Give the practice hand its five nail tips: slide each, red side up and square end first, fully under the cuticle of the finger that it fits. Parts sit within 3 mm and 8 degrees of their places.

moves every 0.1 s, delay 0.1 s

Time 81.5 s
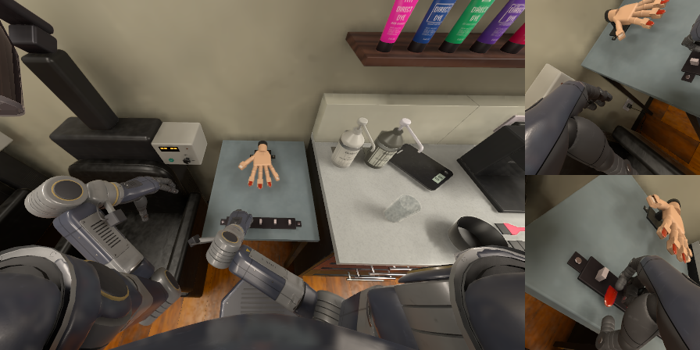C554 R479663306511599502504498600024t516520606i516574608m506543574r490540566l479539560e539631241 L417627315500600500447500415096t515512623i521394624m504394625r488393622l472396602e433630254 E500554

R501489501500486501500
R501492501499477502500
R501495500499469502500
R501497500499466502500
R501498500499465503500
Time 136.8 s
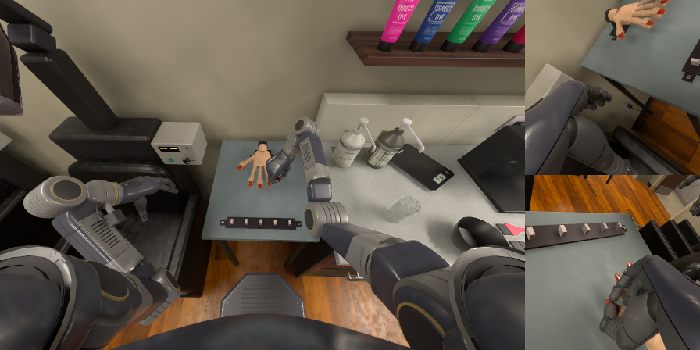C554 R515649350500600501416500446000t519535606i519554608m507543570r490541562l478540556e541611294 L417626315500600500447500415096t515512623i521394624m504394625r488393622l472396602e433630254 E500554

hold
Rt500502499i500498499
Rt501500500i500501500
Rt500498500i500502500
Rt500497500i499503500
Rt500495502i499504500
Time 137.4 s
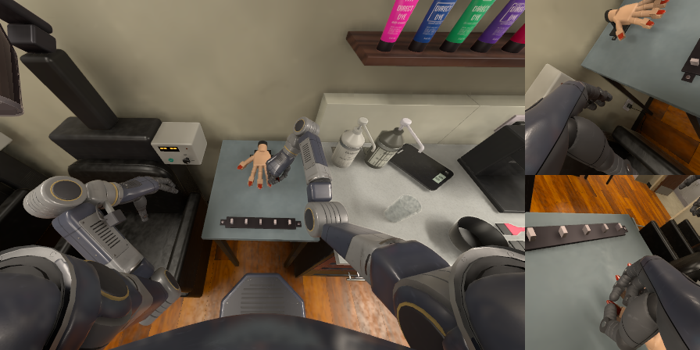C554 R515649350500600500416500446000t519534606i519555608m507543570r490541562l478540556e541612294 L417626315500600500447500415096t515512623i521394624m504394625r488393622l472396602e433630254 E500554

Rt499490500i498512500m500500502r500500502l500500501
Rt498489501i498516500l500500502
Rm500500502r500500502
Rt499496500i499508500m500500502r500500502
hold
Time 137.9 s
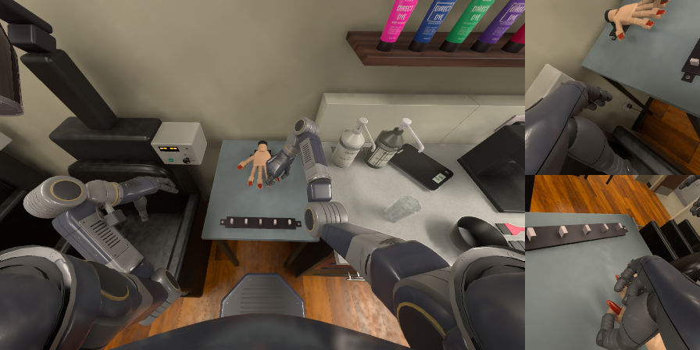C554 R515649350500600500416500446021t517522608i517572608m507543572r490541564l478540558e541612294 L417626315500600500447500415096t515512623i521394624m504394625r488393622l472396602e433630254 E500554

Rt500500499l501499501
Rr500499501
R501500497i500501500
R502499495m500500501l500500501
R503497492500501500500
R505495490500504500500i500499500
R508491486500510500500e513513486
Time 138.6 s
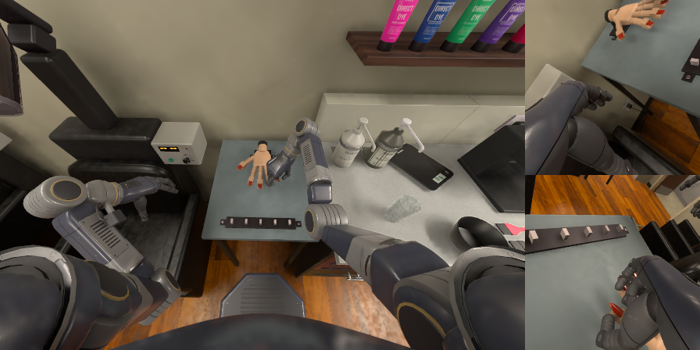C554 R516648348500600500415500447022t517522606i516574608m507543574r490540566l478539560e541614291 L417626315500600500447500415096t515512623i521394624m504394625r488393622l472396602e433630254 E500554

R511487480500516500500e521518479
R514485476500523500500e515521471
R515484473499530500500e506522465
R517485472499534501500
R518485472500535500500
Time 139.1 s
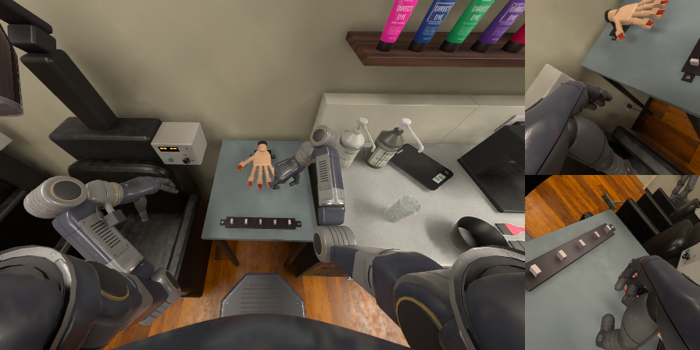C554 R522642338500600500402500480022t517522606i517573608m507543574r490540566l478539560e547623279 L417626315500600500447500415096t515512623i521394624m504394625r488393622l472396602e433630254 E500554

R518486472500536500500
R518487473500536500500
R519487472499535500500
R519487472499535500500
R517488473500533500500
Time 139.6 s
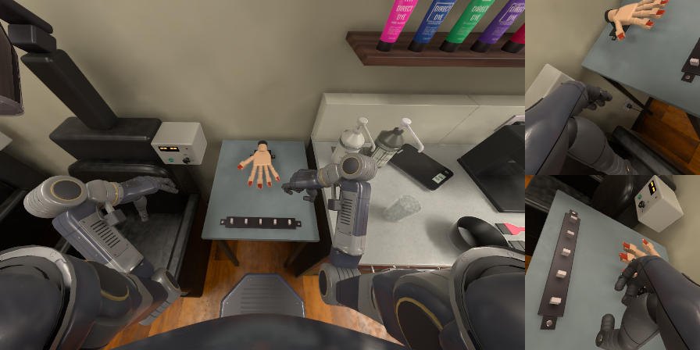C554 R532634323500600500411500546022t517522606i517573608m507543574r490540566l478539560e549631256 L417626315500600500447500415096t515512623i521394624m504394625r488393622l472396602e433630254 E500554

R516489476500530500500
R513492481500523500500
R509495487500516500500
R504497492499509500500
hold
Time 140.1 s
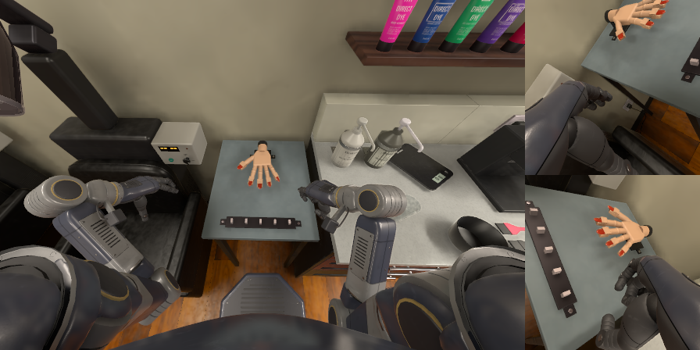C554 R539629312500600501445499584022t517522606i517573608m507543574r490540566l478539560e551632237 L417626315500600500447500415096t515512623i521394624m504394625r488393622l472396602e433630255 E500554

R501500499
hold
hold
hold
hold
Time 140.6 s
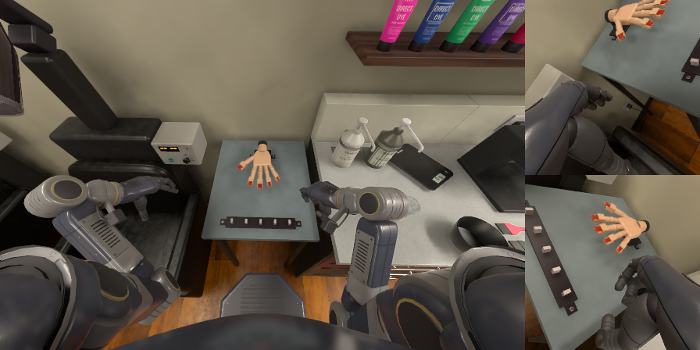C554 R539629311500600500446500584022t517522606i517573608m507543574r490540566l478539560e551632237 L417626315500600500447500415096t515512623i521394624m504394625r488393622l472396602e433630254 E500554

hold
hold
hold
hold
hold
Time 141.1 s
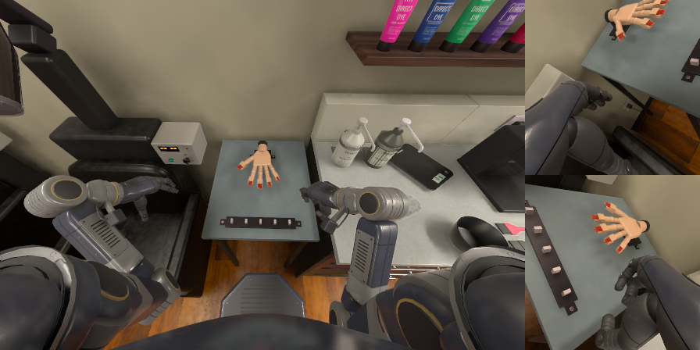C554 R539629311500600500446500584022t517522606i517573608m507543574r490540566l478539560e551632237 L417626315500600500447500415096t515512623i521394624m504394625r488393622l472396602e433630254 E500554

done
